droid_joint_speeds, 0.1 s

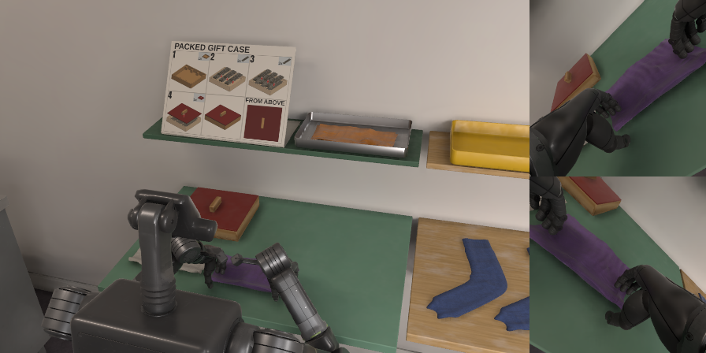R joints 48 17 -35 122 17 -107 37, 502 -95 782, 2 0 -100, 99 11 2, 49, tips 15 15 124, 21 79 126, 4 79 125, -12 79 122, -28 81 109. L joints 49 18 -35 122 17 -107 39, 502 99 782, 2 0 -100, -100 10 -2, 48, tips 15 -15 125, 21 -78 125, 4 -78 125, -13 -79 121, -28 -81 109. Torso joints 153. Base. Camera -534 -441 1788, 82 29 -50, 31 -95 -5

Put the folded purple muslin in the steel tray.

[0.00, 0.00, 0.00, -0.03, 0.00, 0.03, 0.00, 0.49, 0.000, 0.000, 0.000, 0.000, 0.000, 0.000, 0.000, 0.000, 0.000, 0.000, 0.000, 0.000, 0.000, 0.000, 0.000, 0.00, 0.00, 0.00, 0.00, 0.00, 0.00, 0.00, 0.49, 0.000, 0.000, 0.000, 0.000, 0.000, 0.000, 0.000, 0.000, 0.000, 0.000, 0.000, 0.000, 0.000, 0.000, 0.000, 0.000, 0.000, 0.000, 0.00]
